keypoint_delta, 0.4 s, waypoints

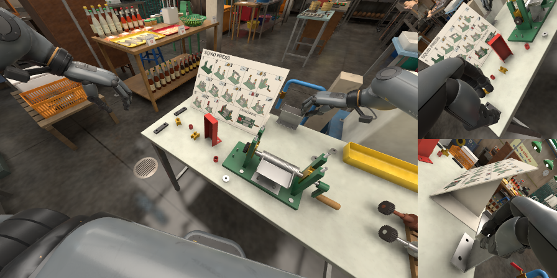R 425 396 475, -17 95 28, -76 -30 57, 0, tips 16 42 123, 24 55 125, 6 55 125, -13 41 58. L -291 272 360, 0 100 0, -90 0 -43, 32, tips 16 -22 123, 26 -71 125, 6 -71 125, -15 -71 121. Base. Head 14 50. Camera 1312, 0 77 64, 100 0 0

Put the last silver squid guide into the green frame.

R467475479516500504522500510t508539476i498478489m500478487r500500499 L499500499497500499505500502t500500500i500499500m500500500r500500500 B500500500
